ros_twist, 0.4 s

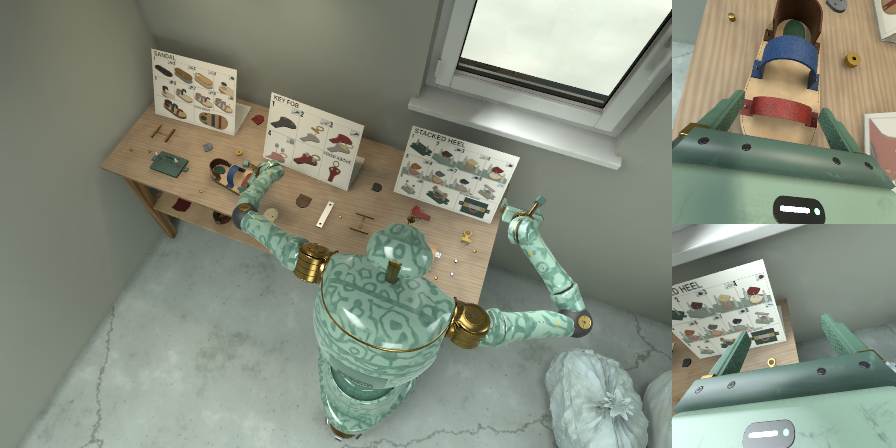R 565 -302 328, 82 0 -58, 1 -100 1, 99. L 446 733 53, 4 70 -71, 100 -8 -2, 104. Base. Camera -370 -48 1589, 44 20 -88, 40 -92 -1

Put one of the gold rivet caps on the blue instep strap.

right_twist: {linear: {x: 0.000, y: 0.000, z: 0.000}, angular: {x: 0.00, y: 0.00, z: 0.00}}
right_gripper: {position: 0.099}
left_twist: {linear: {x: 0.020, y: -0.145, z: 0.054}, angular: {x: -0.20, y: 0.02, z: 0.03}}
left_gripper: {position: 0.104}
cmd_vel: {linear: {x: 0.000, y: 0.000}, angular: {z: 0.000}}
